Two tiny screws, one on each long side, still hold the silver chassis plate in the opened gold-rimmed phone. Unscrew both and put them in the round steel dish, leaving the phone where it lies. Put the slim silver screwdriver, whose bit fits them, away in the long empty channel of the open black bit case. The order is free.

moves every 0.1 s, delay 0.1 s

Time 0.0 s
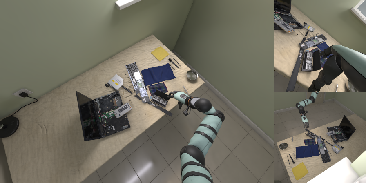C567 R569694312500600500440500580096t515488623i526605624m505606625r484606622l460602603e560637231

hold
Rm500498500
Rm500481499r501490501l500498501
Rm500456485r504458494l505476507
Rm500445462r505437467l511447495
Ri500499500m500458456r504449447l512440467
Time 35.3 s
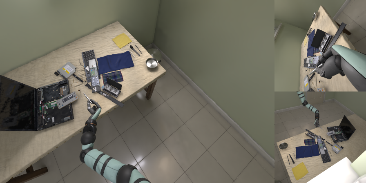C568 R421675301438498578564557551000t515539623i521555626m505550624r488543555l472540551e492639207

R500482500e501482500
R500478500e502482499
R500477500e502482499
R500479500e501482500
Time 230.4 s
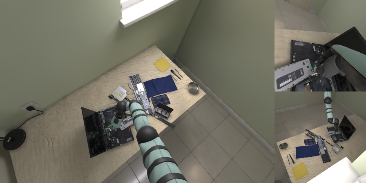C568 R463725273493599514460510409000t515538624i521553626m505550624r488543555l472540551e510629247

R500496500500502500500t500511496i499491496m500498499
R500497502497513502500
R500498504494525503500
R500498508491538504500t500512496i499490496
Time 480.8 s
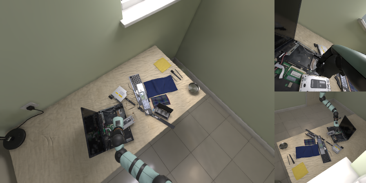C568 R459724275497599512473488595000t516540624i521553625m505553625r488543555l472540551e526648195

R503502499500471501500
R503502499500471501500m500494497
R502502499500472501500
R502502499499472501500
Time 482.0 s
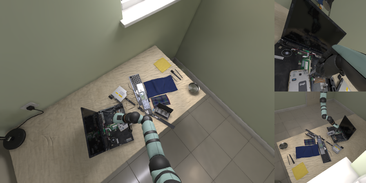C568 R460724275488599501401488500000t515540624i521553625m505553625r488543555l472540551e524645216

R499501498501473498500
R499501498502476498500
R500501498502482498500
R500502497500490499500
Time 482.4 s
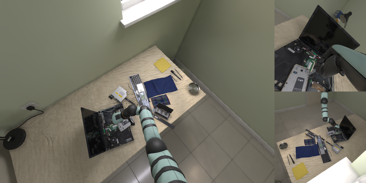C568 R460724275490600500407491464000t515540624i521553625m505553625r488543555l472540551e520638234

hold
hold
hold
hold
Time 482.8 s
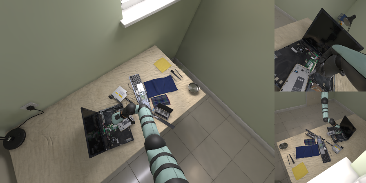C568 R460724274491600499409491459000t515540624i521553625m505553625r488543555l472540551e519636238

R500501500500499500500
R500500500500496500500
R500500499500494499500
R500500499501494499500t502514495i499489496m500495498
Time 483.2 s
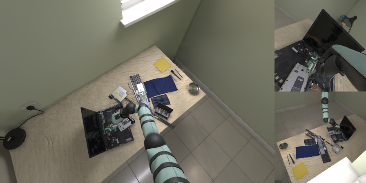C568 R460724274491600499411491455000t515540624i521553625m505553625r488543555l472540551e518635240

R500500499501494500500t501511496i499491497m500496499
R500500499501493500500
R500499499501493499500t501512496i499490496m500495498
R500499499501493499500t501511496
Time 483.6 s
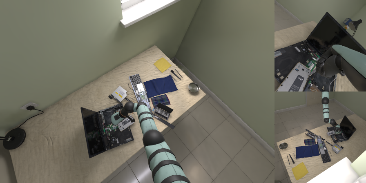C568 R460724274492600500416493446000t515539624i521554626m505554626r488543555l472540551e517633243

R500500499501493499500
R500499500502494500500t502512496i499491497
R500499499502495500500
R500500498501495499500
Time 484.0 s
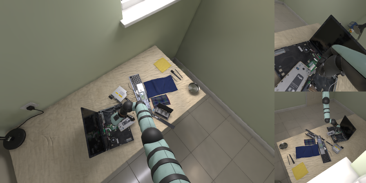C568 R460723274492600502422495438000t515539624i521553626m505553625r488543555l472540551e515631246

R499499500500496499500
R500498500500498500500
R501498500
R500497499
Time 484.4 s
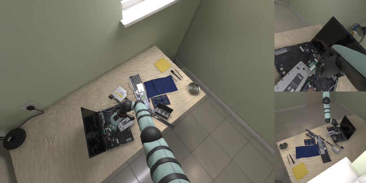C568 R460723273493600502425496434000t515539624i521553626m505553625r488543555l472540551e514630247

R500496501500502500500
R500496501499506500500
R500497501497511501500
R500498502497514502500
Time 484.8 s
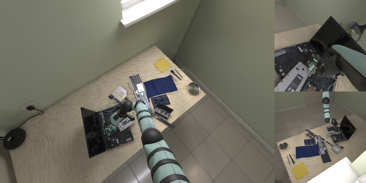C568 R460721274493600501420495440000t515539624i521553626m505553625r488543555l472540551e515632245

R502499501498518501500
R503500499499521501500
R504500497499520501500i499491496
R506500498499516502500t502515494i499490495m500494497
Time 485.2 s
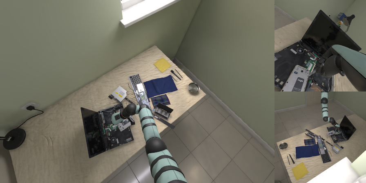C568 R461721274491600500407492464000t515539624i521553626m505553625r488543555l472540551e520638235

R504500499499509501500t502513496i499491496m500495498
R501500499500503500500t502512496m500496498
hold
hold
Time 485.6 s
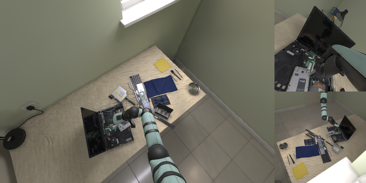C568 R462721273490600501403491476000t515539624i521553626m505553625r488543555l472540551e523642227

hold
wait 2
R501501502498512502500
R501501503497525503500
R501503499497533502500t502513495m500495497
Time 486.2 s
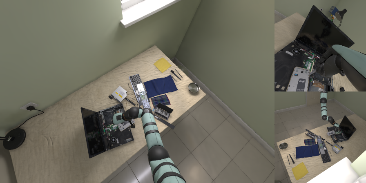C568 R462721274489599500402489483000t515539624i521553626m505553625r488543555l472540551e523643224

R498502500499539501500t502515495i499489496m500494497
R498501498500539500500t502517493i499488495
R498500498501535500500m500493496
R498500500502532500500
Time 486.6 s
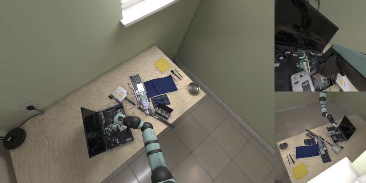C568 R462722274488599503407488536000t516539624i521553626m505553625r488543555l472540551e527647201

R499500500502530500500
R499500500501530500500
R499501500501530500500
R498501500501529499500
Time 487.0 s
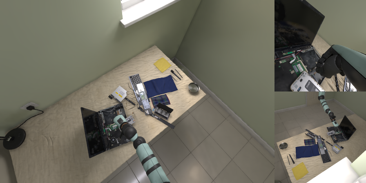C568 R461722274491599508433488574000t515539624i521553626m505553625r488543555l472540551e532647189

R498501500501529499500
R497500501501530499500
R498501500500531499500
R496501501500533500500
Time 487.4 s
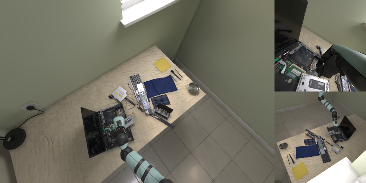C568 R461722274496599512472487595000t515539624i521553626m505553625r488543555l472540551e530648193

R497501501500537499500
R496500500500540499500
R497500501499540501500
R500500502498539502500
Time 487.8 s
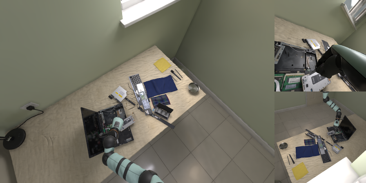C568 R460723275502599512525488596000t515539624i521553626m505553625r488543555l472540551e508645202

R503500502497537503500
R503499501498533505500
R504500500499525504500
R502501500499512501500
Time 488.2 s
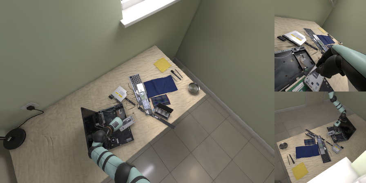C568 R460723275501600509572493569000t515539624i521553626m505553625r488543555l472540551e486636211

hold
Rt502511496i499491496m500495498
Rm500496498
hold
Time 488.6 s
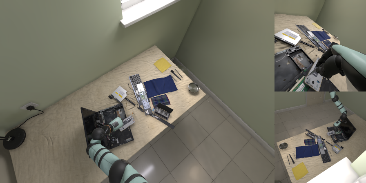C568 R461724275501600508579495561000t515539624i521553625m505553625r488543555l472540551e482633213

hold
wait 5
R500501500
hold
R500501500
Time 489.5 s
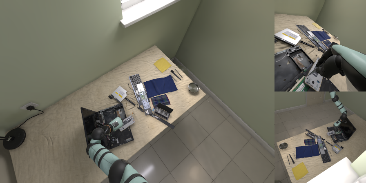C568 R461724275501600508579495561000t516539624i521553625m505553625r488543555l472540551e482633213

hold
R500501500
R500502500t501511496
Rt501512496m500495498
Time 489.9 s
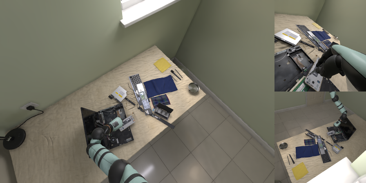C568 R461724275501600508579495561000t516539624i521553625m505553625r488543555l472540551e482633213

Rt501515495i499490496
Rt502517494i499489496m500494497
Rm500493497
Ri499488495
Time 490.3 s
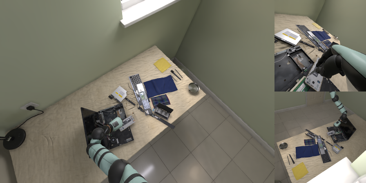C568 R461724276501600508579495561000t515539624i521553625m505553625r488543555l472540551e482633214

hold
hold
hold
R500502500500499500500
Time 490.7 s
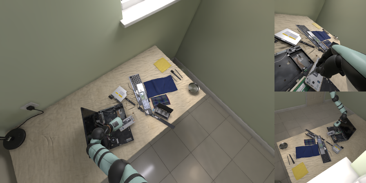C568 R461724276501600508579495561000t515540624i521553625m505553625r488543555l472540551e481633213

R499502500500495499500
R499502499500490498500
R498502499500484497500
R497503499501479496500
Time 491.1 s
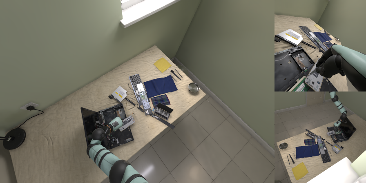C568 R460724276502600508574493567000t515540624i521553625m505553625r488543555l472540551e483634212

R497503499501477496500
R499502498501478497500
R500502498501482498500
R500502498501486499500
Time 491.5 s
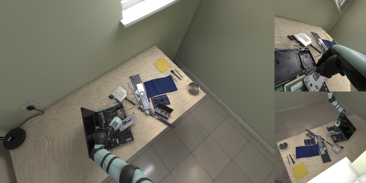C568 R459724276505599510549489586000t515540624i521553625m505553625r488543555l472540551e494640207

R499502499501492500500
hold
hold
hold
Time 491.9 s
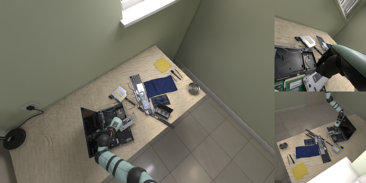C568 R459724275504599512538487592000t515540624i521553625m505553625r488543555l472540551e500643204

hold
R501502499500493500500
R501502499500486499500
R502502498500481499500
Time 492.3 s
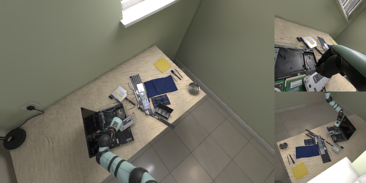C568 R459724275503599512531487594000t515540624i521553625m505553625r488543555l472540551e502643204

R501502499500476500500
R503502499500474500500
R502502499500473501500
R501502499500473501500
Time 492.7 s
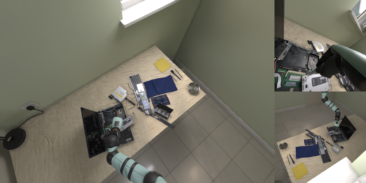C568 R459724275500599513496487599000t515540624i521553625m505553625r488543555l472540551e517647199

R503502498500473500500
R502502498500473501500
R502502499500473501500
R502502499500473501500
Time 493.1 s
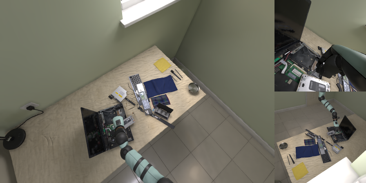C568 R459724275495599511457488590000t515540624i521553625m505553625r488543555l472540551e530648193

R502502499500473501500
R502502499499473501500
R502502499499473500500
R502502500500473500500
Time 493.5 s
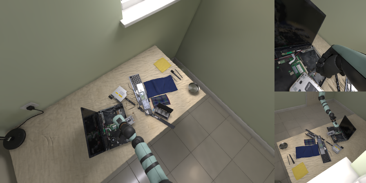C568 R459724275491599509429487569000t515540624i521553625m505553625r488543555l472540551e530648191

R502502500500473501500
R502502500499473501500
R502502500499473500500
R501502500499473500500
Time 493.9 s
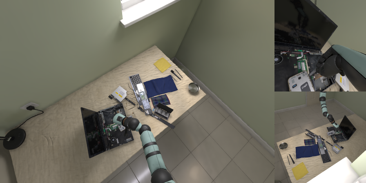C568 R460724275488599505406487531000t515540624i521553625m505553625r488543555l472540551e526647202

R501502500499473499500
R501502500499473499500
R500502499500473499500
R500501498501473498500
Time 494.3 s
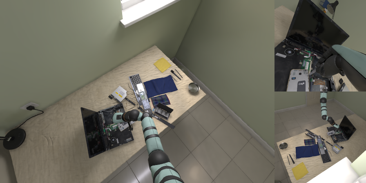C568 R460724275488599500401488491000t515540624i521553625m505553625r488543555l472540551e523644221

R499501496502474497500
R499502497502478498500
R500502497502484499500
R501501498501491499500
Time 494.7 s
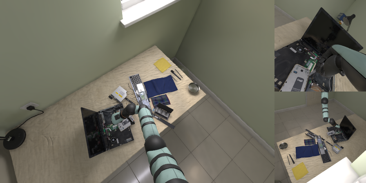C568 R460724275491600500410492458000t515540624i521553625m505553625r488543555l472540551e519637237

hold
hold
hold
hold
hold
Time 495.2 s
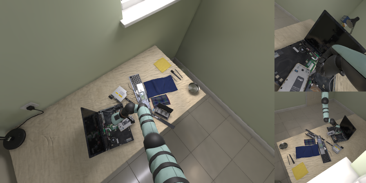C568 R460724274491600500412492453000t515540624i521553625m505553625r488543555l472540551e518635240

R500500500
hold
R500500500t503514495i499490496m500494497
R500499500t502511496i499491497m500495497
hold
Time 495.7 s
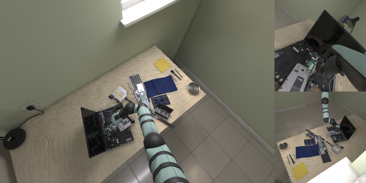C568 R460724274491600500412492453000t515540624i521553625m505553625r488543555l472540551e518635240

R500499500
R500498500
R500498500
R500498501500502500500
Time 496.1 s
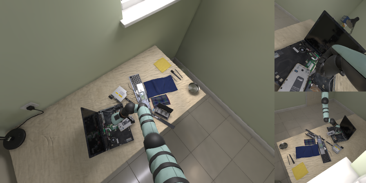C568 R460723274491600500412492453000t516539624i521553626m505553625r488543555l472540551e518635240

R500498502498511501500
R501499502496521502500
R502501501497530502500t502512496
R501501501498536502500t502514495i499490496m500494497
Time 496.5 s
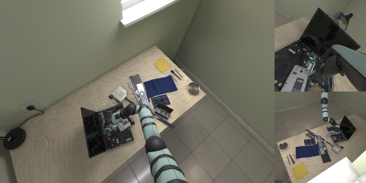C568 R460722275490599498406490469000t516539624i521553626m505553625r488543555l472540551e520638234

R500501498499538502500t502516494i499489495m500493497
R499500499500539501500t502517493i499488495
R499500498501538501500
R499499499501535500500m500493496
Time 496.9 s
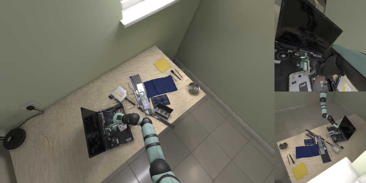C568 R460723275488599502404488524000t516539624i521553626m505553625r488543555l472540551e525647208

R500500499501532500500
R499500500502531500500
R500500499501530499500
R499500499501529499500
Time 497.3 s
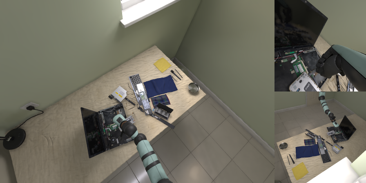C568 R460723275490599508427488568000t516540624i521553626m505553625r488543555l472540551e530648191

R499500500501529499500
R499501499501530499500
R498501500501531499500
R497500500501532499500
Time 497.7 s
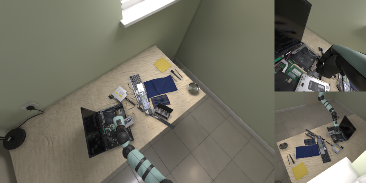C568 R460723275495599511464488592000t516540624i521553626m505553625r488543555l472540551e531648192

R497500500500534499500
R498501500499538499500
R498500501499541500500
R499499501498542501500
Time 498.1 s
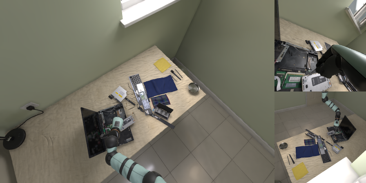C568 R460723275500599512515488598000t516540624i521553626m505553625r488543555l472540551e513646200

R502499501498541502500
R504498501498536504500
R504498500498529504500
R504500499498518502500
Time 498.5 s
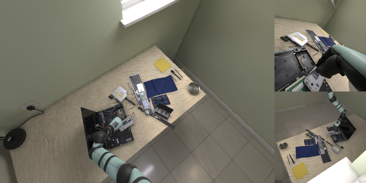C568 R460723276501600509568492573000t516540624i521553626m505553625r488543555l472540551e488637210

R500499500
Rt501514495i499489495m500494497
Rt501511497i499491497m500495498
hold
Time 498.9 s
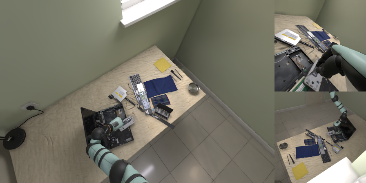C568 R461723275500600508579495561000t516539624i521553626m505553625r488543555l472540551e482634213

Rt501511496
hold
hold
hold
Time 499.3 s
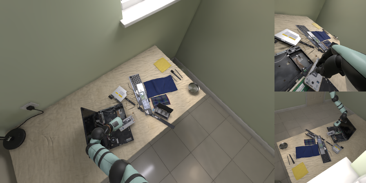C568 R461723275501600508579495561000t515539624i521553626m505553625r488543555l472540551e482633213

R500501499
R501503498
R501503498
R501503498
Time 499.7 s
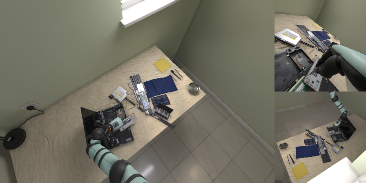C568 R461723275501600508579495561000t515539624i521553626m505553625r488543555l472540551e482634213

R500502499
R501502500
R500502500
hold
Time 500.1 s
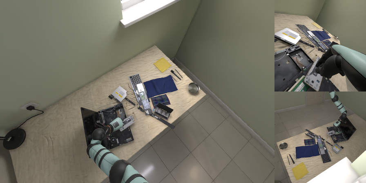C568 R461724275501600508579495561000t515539624i521553626m505553625r488543555l472540551e483634213

Rt502514495i499491496m500495497
Rt502516494i499490495m500494496
Rt502518493i499489495m500493496
hold
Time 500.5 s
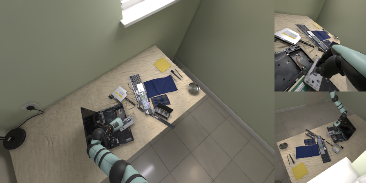C568 R461724275501600508579495561000t515539624i521553625m505553625r488543555l472540551e482634213

R500501500t502517494
hold
hold
hold
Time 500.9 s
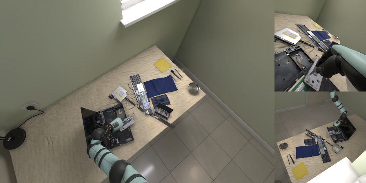C568 R461724275501600508579495561000t515540624i521553625m505553625r488543555l472540551e482634213

R500500500
R500499500
R500498500t502513495i499490496m500494497
R500498501t502511497i499491497m500495498
R499498502
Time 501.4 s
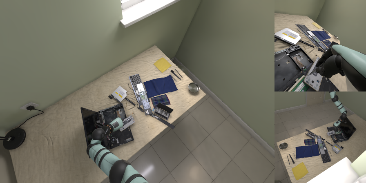C568 R461724275501600508579495561000t515539624i521553625m505553625r488543555l472540551e482634213

R498499502t501511496
hold
R500500501
hold
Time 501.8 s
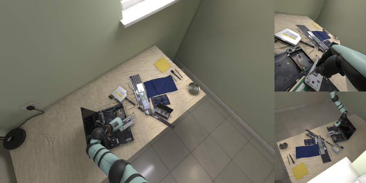C568 R461723275501600508579495561000t515539624i521553626m505553625r488543555l472540551e482633213

hold
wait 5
R499500500
hold
R499500500
